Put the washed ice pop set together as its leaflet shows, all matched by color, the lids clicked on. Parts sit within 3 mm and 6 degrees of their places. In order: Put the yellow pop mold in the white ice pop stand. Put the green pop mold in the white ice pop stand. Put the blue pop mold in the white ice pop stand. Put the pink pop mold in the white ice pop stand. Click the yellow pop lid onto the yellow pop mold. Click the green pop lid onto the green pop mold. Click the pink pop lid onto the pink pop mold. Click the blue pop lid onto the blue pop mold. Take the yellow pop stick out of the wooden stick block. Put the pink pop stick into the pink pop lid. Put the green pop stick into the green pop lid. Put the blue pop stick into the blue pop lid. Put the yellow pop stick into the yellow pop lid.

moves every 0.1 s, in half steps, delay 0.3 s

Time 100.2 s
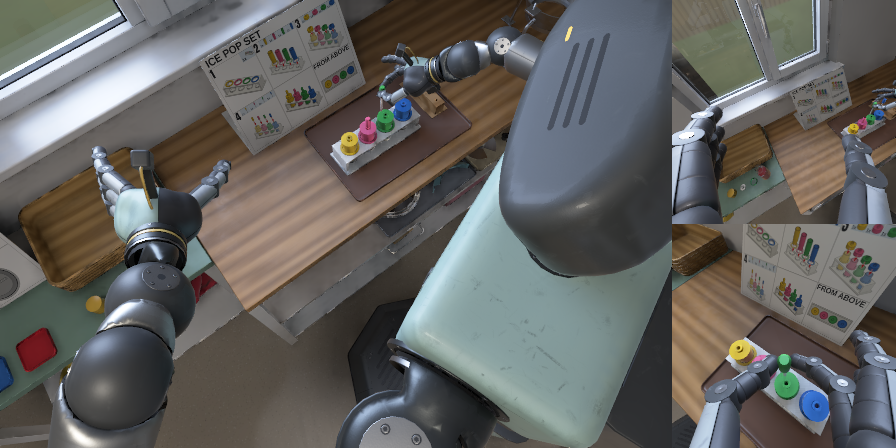C568 R517725435429566525530497595009t500486644i523578645m500513646r477586642e630675372 L436623322473545585595528515126t500576645i523426647m500426647r477426647e432619198

R507516495
R501518498
R500520500
R501530498
R501540498
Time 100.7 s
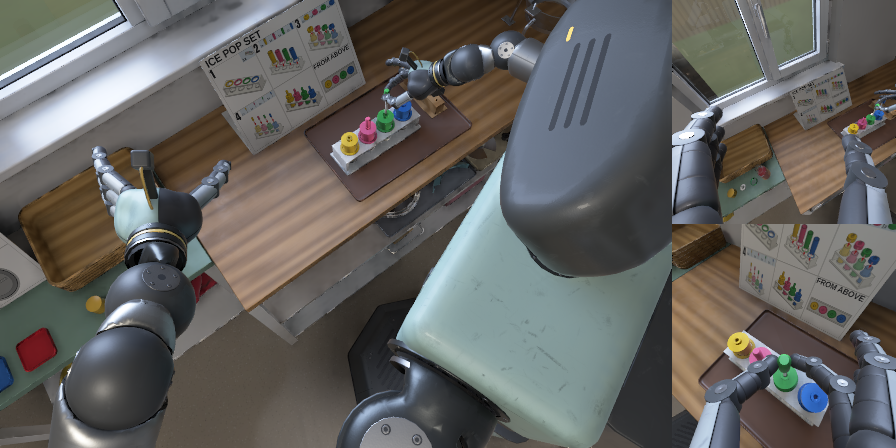C568 R520728434431567525530495595009t500486644i523578645m500513646r477586642e631675370 L436623322473545585595528515126t500576645i523426647m500426647r477426647e432619198

R501548498
R503550497
R503540497
R501530498
R501514498
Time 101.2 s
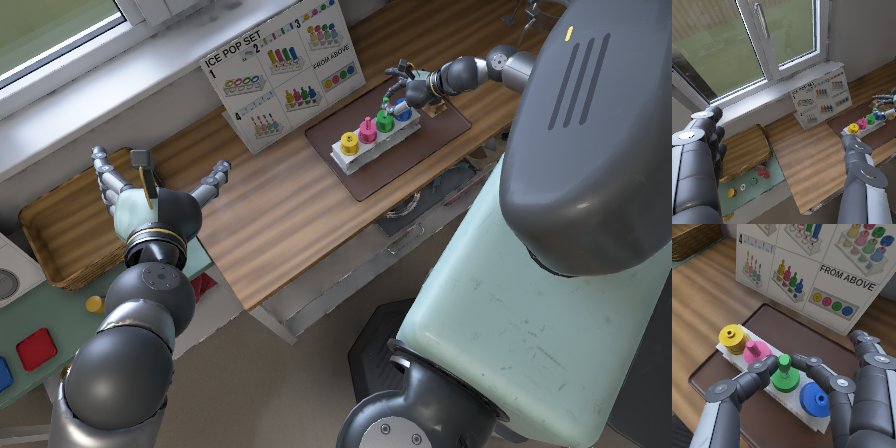C568 R520739434431567525530495595009t500486644i523578645m500513646r477586642e628679367 L436623322473545585595528515126t500576645i523426647m500426647r477426647e432619198

hold
hold
hold
R501500498t500511495m500482492
Rt500504499m500494498
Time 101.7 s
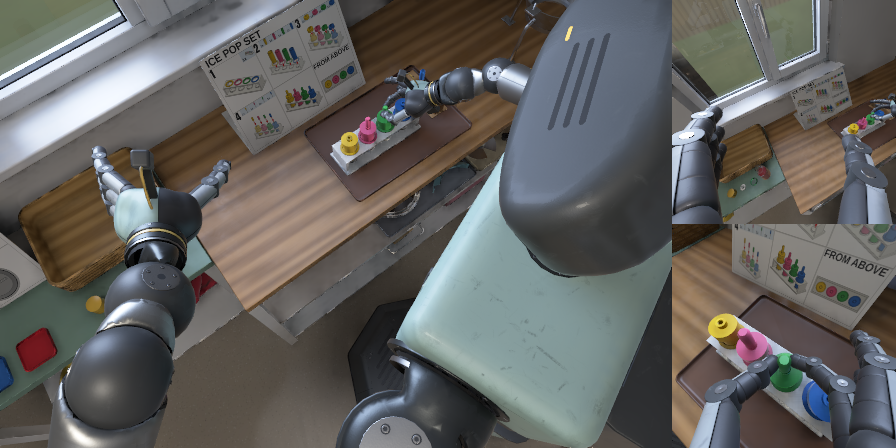C568 R520744434431567526530495595009t500486644i523578645m500513646r477586642e627680366 L436623322473545585595528515126t500576645i523426647m500426647r477426647e432619198

Rt500499500m500501500
hold
Rt500499500
R501498498t500499500m500500499
R501482498t500497500m500502500
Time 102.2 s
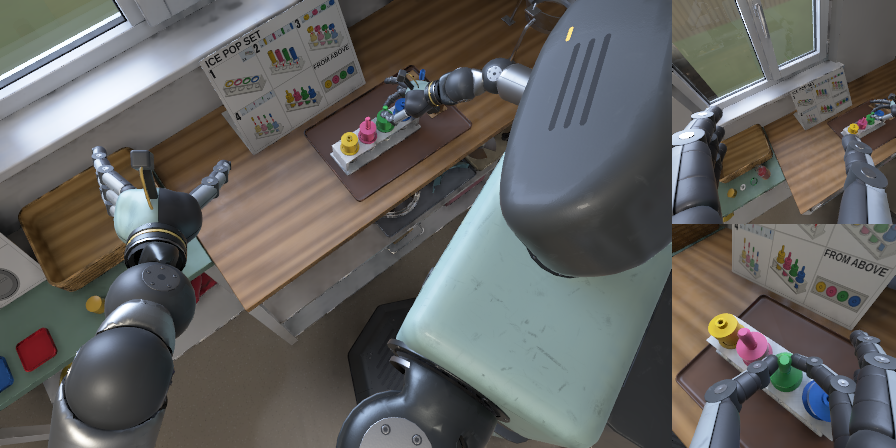C568 R520744434431567526530495595012t500485645i523578645m500515647r477586642e627680366 L436623322473545585595528515126t500576645i523426647m500426647r477426647e432619198

R503464500502502501500t500492500i500508496m500507500r500505496
R506456505502508501500t500488500i500514492m500511500r500509494
R511458512500514500500t500488500i500517489m500511500r500513491
R524476527499520502500i500516489r500511492e508496494
R536498542500526503500i500511492e503502487
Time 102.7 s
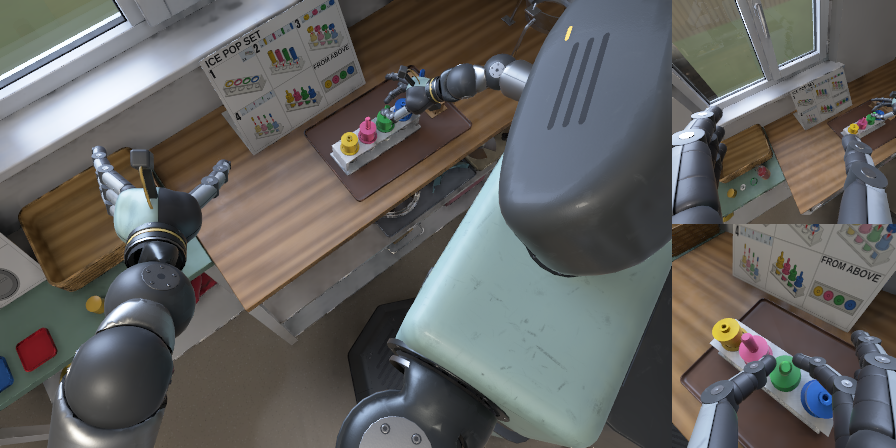C568 R521738435431567528532494594024t500479645i523584642m500520646r477590639e629679366 L436623322473545585595528515126t500576645i523426647m500426647r477426647e432619198

R544510554502530501500i500507495r500504497
R549514560502532501500i500505496r500504497
R550516562500532503500
R549516560500532503500
R549514560502534501500
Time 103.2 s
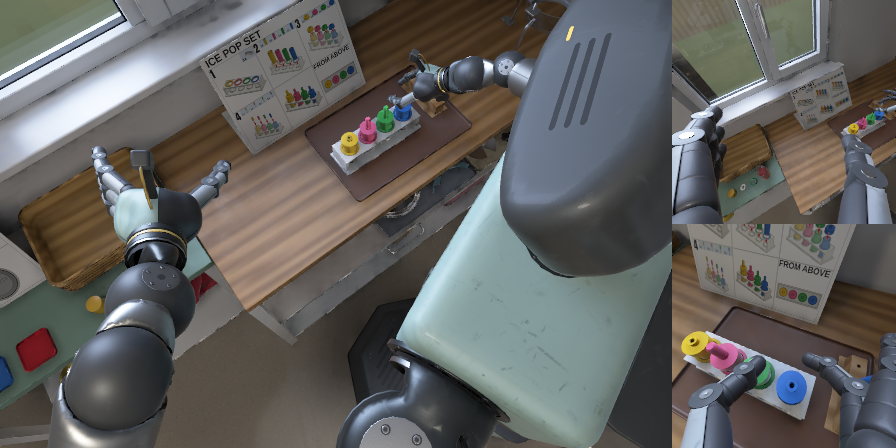C568 R530737447439566544554495584040t500471645i523601631m500528646r477600631e629680362 L436623322473545585595528515126t500576645i523426647m500426647r477426647e432619198

R549514560500534500500e483512499
R547514559500532500500e483512505
R544512554502528501500e481512505
R534510541502522501500e483512502
R523504526500516500500e487508503
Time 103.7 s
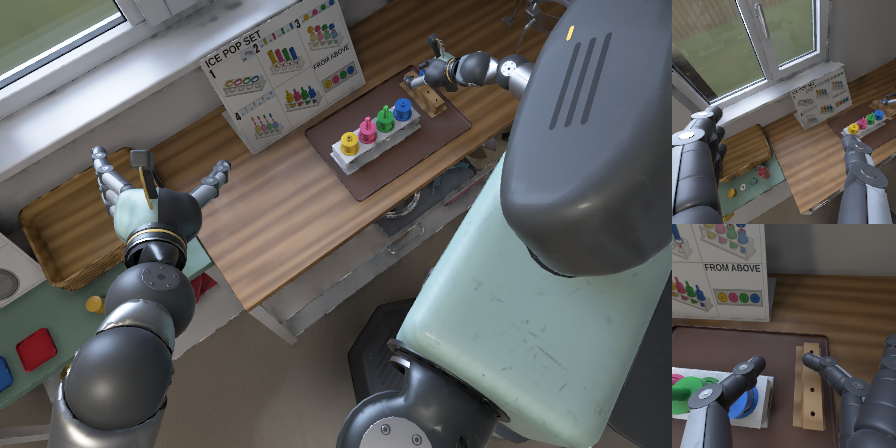C568 R544742465454565560577497564040t500470645i523602629m500528646r477602629e625684361 L436623322473545585595528515126t500576645i523426647m500426647r477426647e432619198

R511502512e493504502
Re497502500
hold
hold
hold
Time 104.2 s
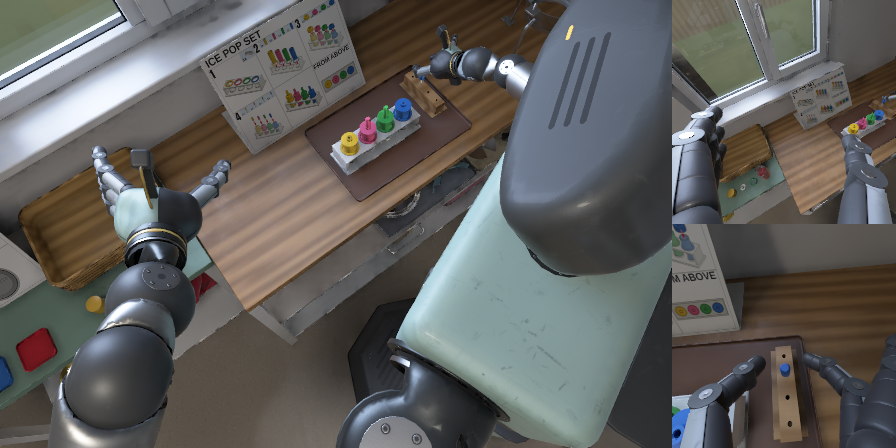C568 R549744472461565565584497554040t500470645i523602629m500528646r477602629e622686361 L436623322473545585595528515126t500576645i523426647m500426647r477426647e432619198

hold
R501512498t500503500m500497500
R501526498t500504500m500496500
R500536497t500504500m500496500
R498540499t500504500m500496500
R500534500t500504500m500496500
R501522498t500504500m500496500
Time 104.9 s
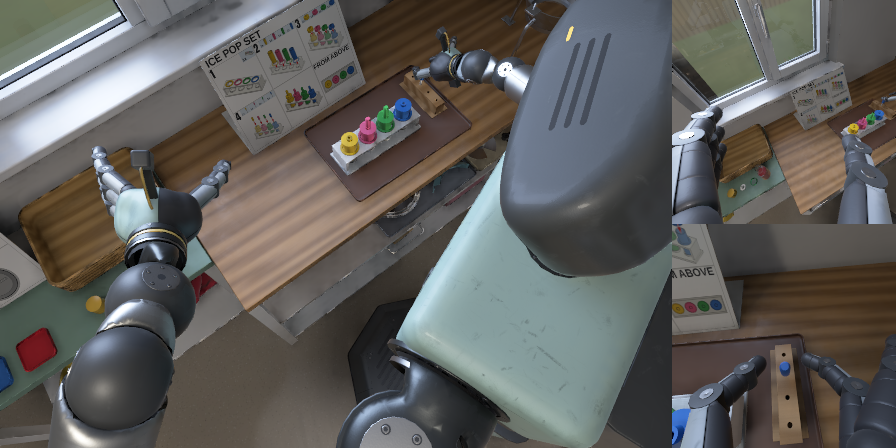C568 R549747472461565565584497554035t500473645i523602629m500525646r477602629e620687361 L436623322473545585595528515126t500576645i523426647m500426647r477426647e432619198

R503510497t500504500m500496500
Rt500504500m500496500
R501498498t500504500m500496500
Rt500504500m500496500
Rt500504500m500496500
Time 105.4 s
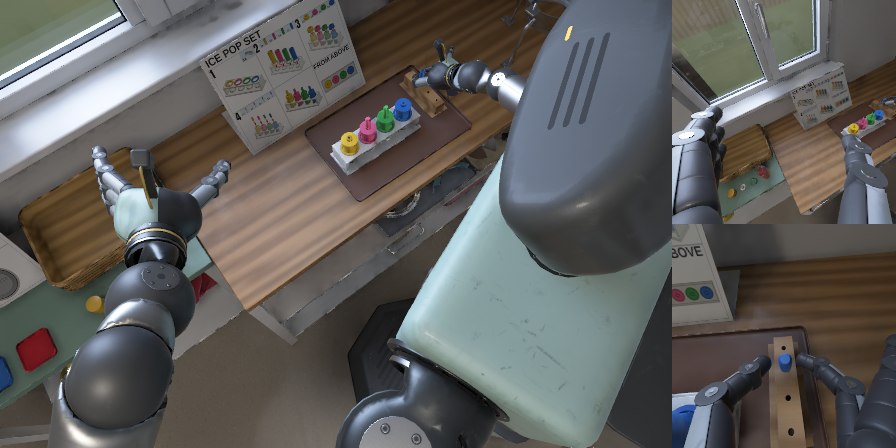C568 R549754472461565565584497554025t500478645i523602629m500520646r477602629e618689361 L436623322473545585595528515126t500576645i523426647m500426647r477426647e432619198

Rt500504500m500496500
Rt500504500m500496500
R501494498t500504500m500496500e505496504
R501478498t500500501m500499500e510492503
R501456498t500505498i500498502m500490496r500498502e516490500
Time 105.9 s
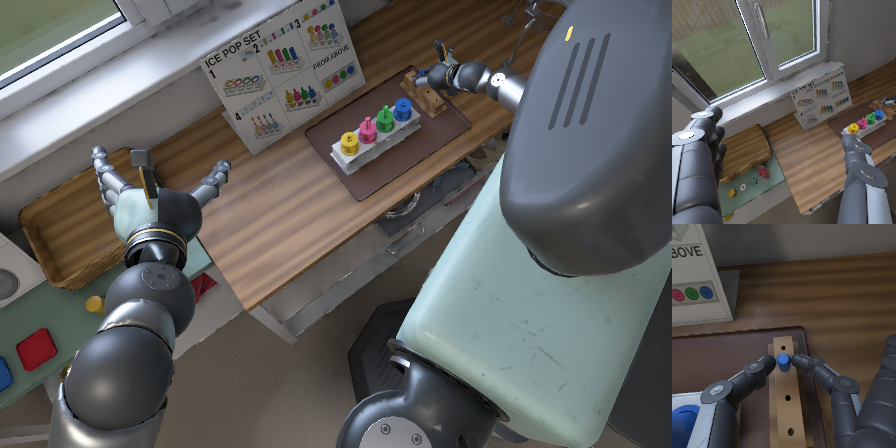C568 R549754472461565565584497554014t500483645i523602629m500515646r477602629e618689361 L436623322473545585595528515126t500576645i523426647m500426647r477426647e432619198

R501438496t500511495i500494505m500482491r500494505e520486501
R496430492500498500500t500515493m500477489e523484501
R484438472502494501500i500494505r500494505e520488491
R471450450500490500500t500515494i500494505r500494505e519494480
R460456432500488500500i500494505r500494505e517496475
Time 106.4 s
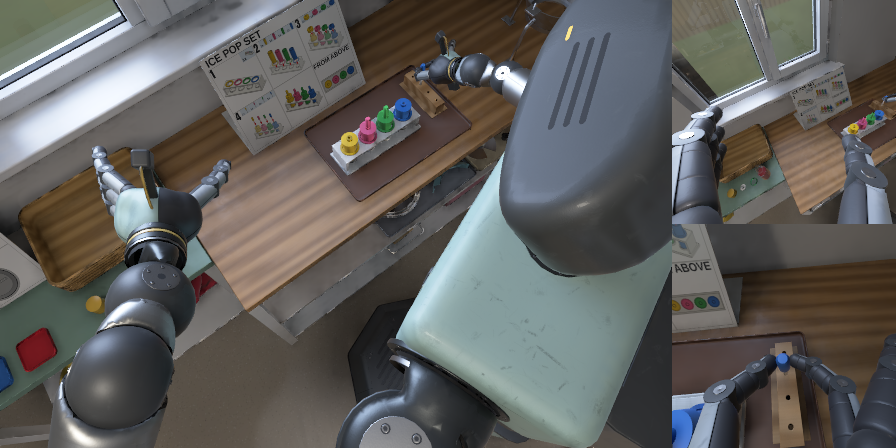C568 R548744471461565565584497554010t500485645i523599632m500512646r477599632e623686361 L436623322473545585595528515126t500576645i523426647m500426647r477426647e432619198

R452454422500486500500i500493505r500493505e519496474
R452454420500486500500e515494476
R455456425500486500500e512496479
R466466441502490501500i500497502r500498501e509498486
R478478461500494500500r500497502e505498494
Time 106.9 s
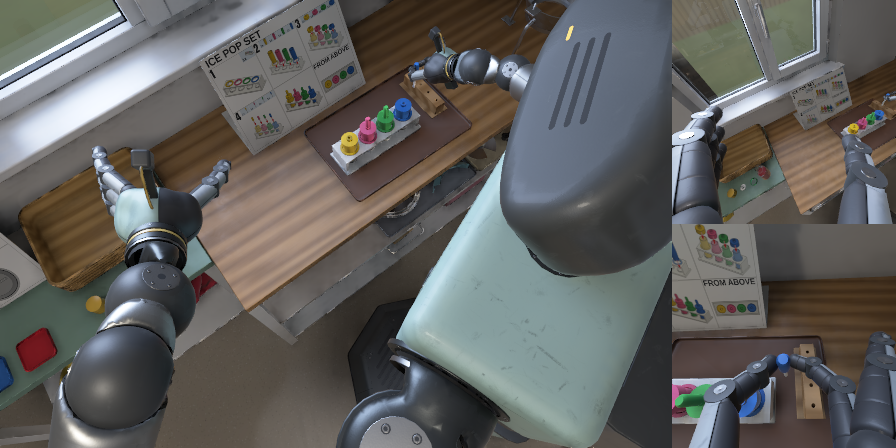C568 R539731455454565561578496562009t500485644i523591639m500512646r477591639e628684355 L436623322473545585595528515126t500576645i523426647m500426647r477426647e432619198

R490488481499496502500
Rr500497502
Rr500499500
hold
hold
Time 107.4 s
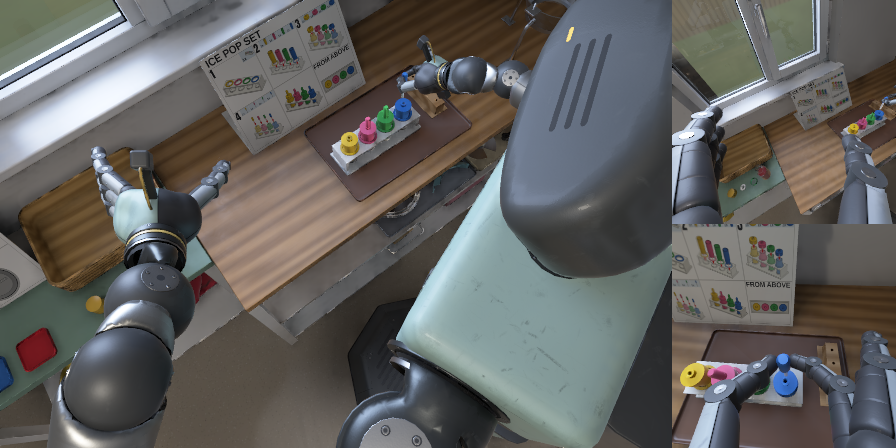C568 R532725444450565558574497568009t500485644i523587641m500512646r477587641e629683352 L436623322473545585595528515126t500576645i523426647m500426647r477426647e432619198

R507504495r500497502
R511508493499500502500r500495502
R509514495
R505516497
R501518498r500497501
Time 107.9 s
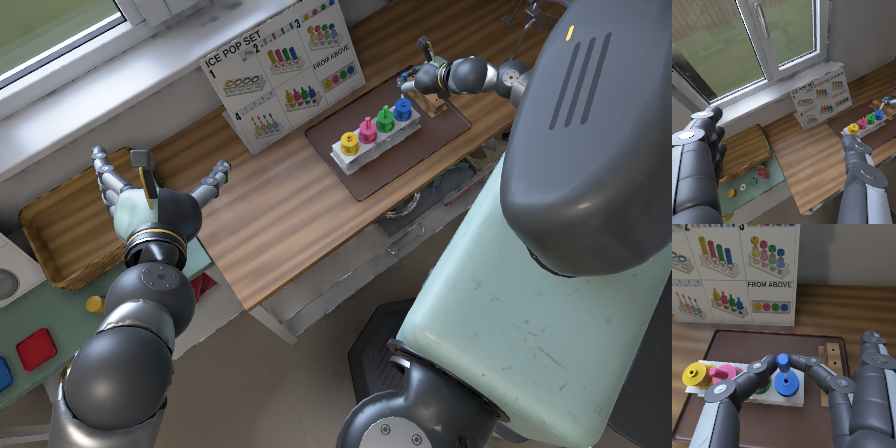C568 R532726443450565557574497568009t500485644i523587641m500512646r477585642e630683351 L436623322473545585595528515126t500576645i523426647m500426647r477426647e432619198

R501520498
R501530498
R501542498
R501548498
R501548496
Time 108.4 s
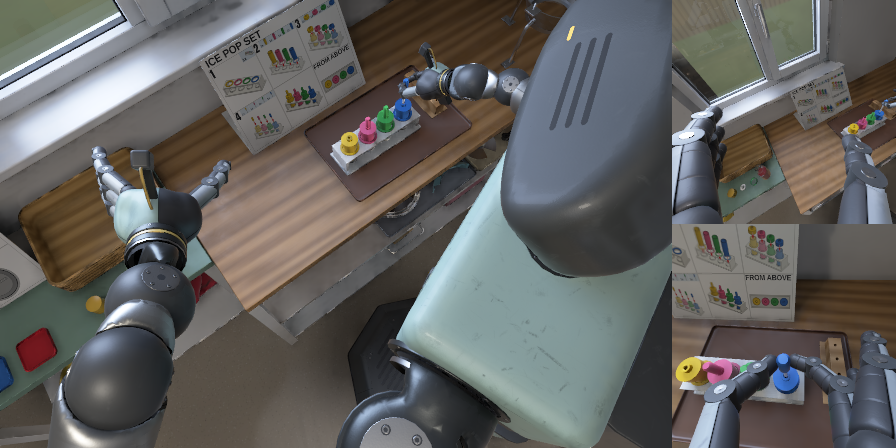C568 R533731443450565557574498568009t500485644i523587641m500512646r477579644e628685349 L436623322473545585595528515126t500576645i523426647m500426647r477426647e432619198

R501538498e493506499
R501526498
R503512500
hold
hold
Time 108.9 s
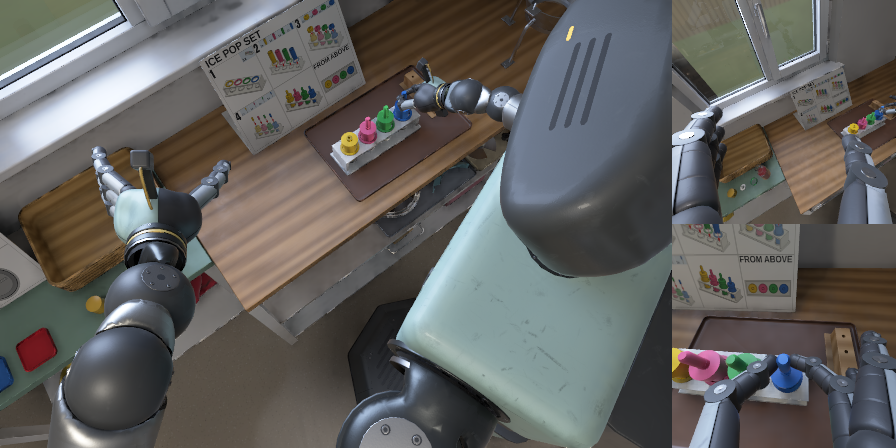C568 R533743443450565557574498568009t500485644i523587641m500512646r477578645e626687348 L436623322473545585595528515126t500576645i523426647m500426647r477426647e432619198

R501498498t500511495m500483493
R501500498t500504499m500494498
Rt500499500m500501500
hold
Rt500499500
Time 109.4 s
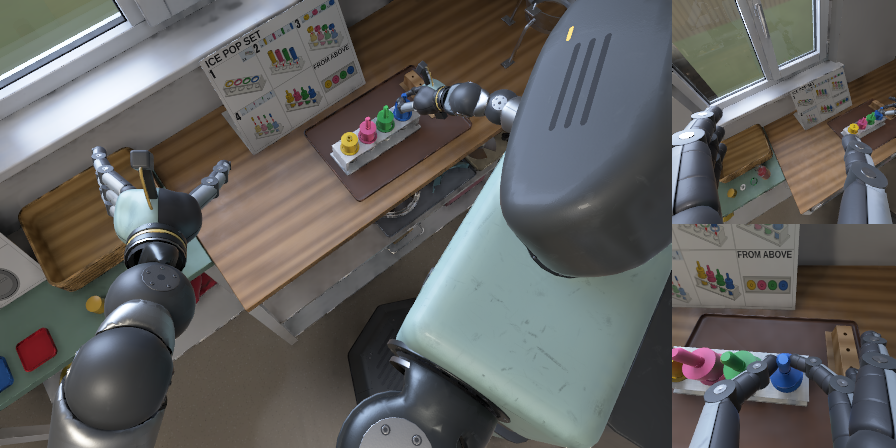C568 R533744443450565557574498568010t500485644i523587641m500513646r477578645e626687348 L436623322473545585595528515126t500576645i523426647m500426647r477426647e432619198

R501496498t500499500m500500499
R501480498t500497500m500502500
R501460498t500492500i500505497m500507500r500508496
R503434497t500489500i500508494m500511501r500514492
R507412495498500499500t500488500m500513500r500514492
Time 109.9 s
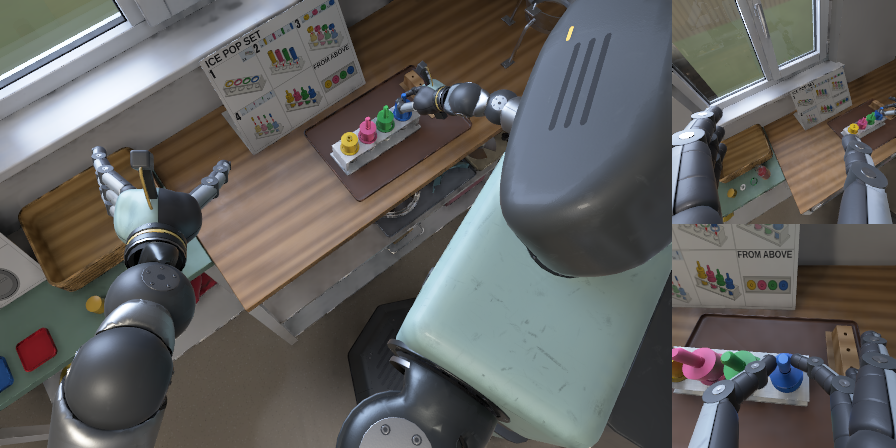C568 R533742443450565557574498568014t500483645i523587641m500515646r477578645e626687348 L436623322473545585595528515126t500576645i523426647m500426647r477426647e432619198

R512404482497502497500t500487500i500508494m500513500r500513491e531472515
R519406467497504497500t500487500i500509492m500512500r500510493e538466510
R529416452494504498500t500489500i500508494m500511500r500508494
R537426439493504496500
R542434433493506496500r500505497
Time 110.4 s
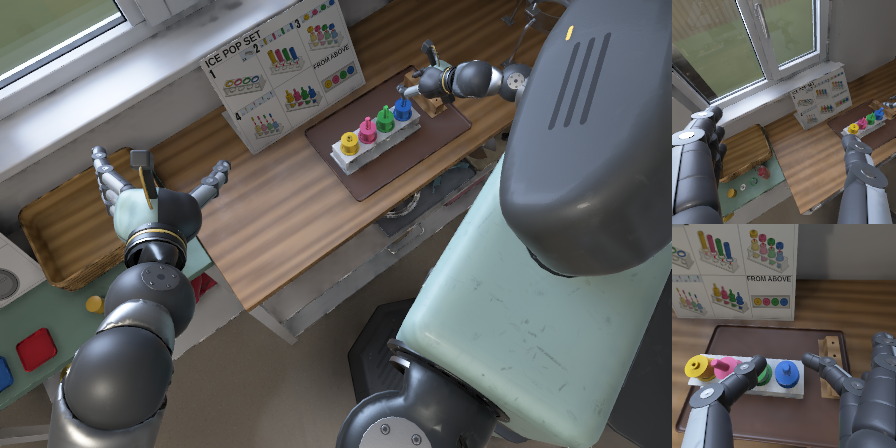C568 R535721439451566557575498566045t500468645i523597634m500531646r477595635e633681350 L436623322473545585595528515126t500576645i523426647m500426647r477426647e432619198

R539438434493506496500i500501499e532466492
R529454449495504496500e479524475
R517474473497502497500e405600456
R507492488e385602463
Re436548489
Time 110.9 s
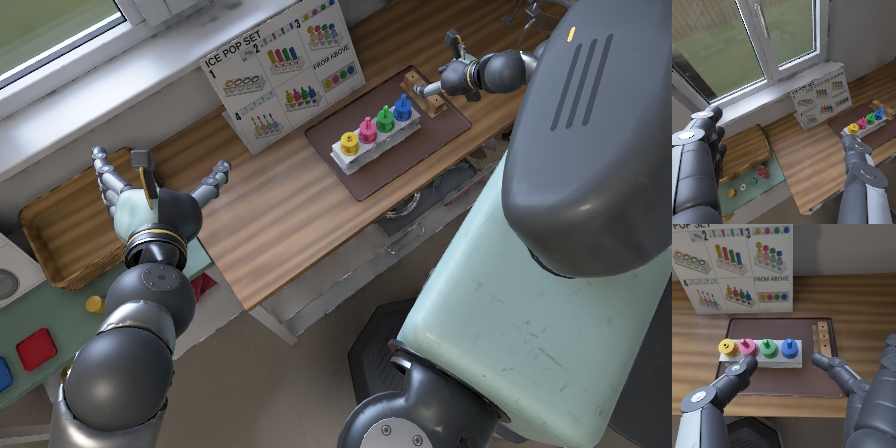C568 R545704423456571555578499563059t500461645i523602629m500538646r477602630e639675345 L436623322473545585595528515126t500576645i523426647m500426647r477426647e432619198

hold
R503502500498500499500
hold
hold
hold
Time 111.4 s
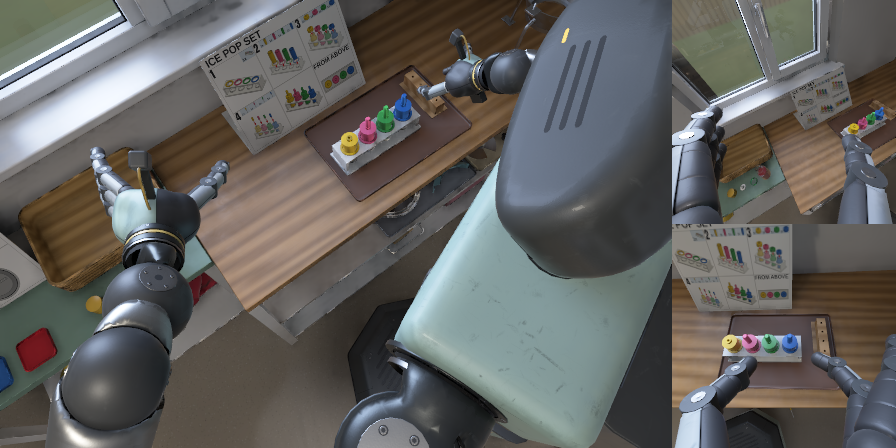C568 R546703421457572555578499563060t500461645i523602629m500538646r477602629e625689340 L436623322473545585595528515126t500576645i523426647m500426647r477426647e432619198

hold
hold
B496503500
B485510500
B472518500
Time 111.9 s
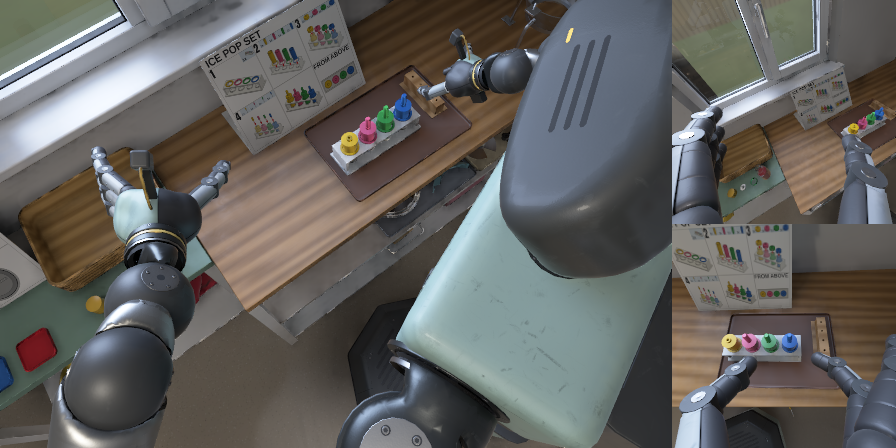C568 R545703421457572554578499563060t500461645i523602629m500538646r477602629e625689341 L436623322473545585595528515126t500576645i523426647m500426647r477426647e432619198

B462525501
B456529501
B455529501
B463524500
B474518500
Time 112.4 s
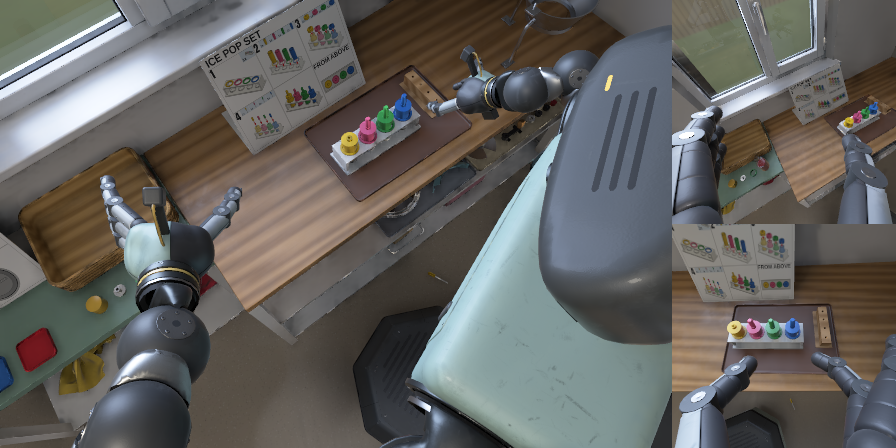C568 R553703404457572554578499563060t500461645i523602629m500538646r477602629e632688322 L444623304473545585595528516126t500576645i523426647m500426647r477426647e440619179

B486509500
hold
hold
hold
hold
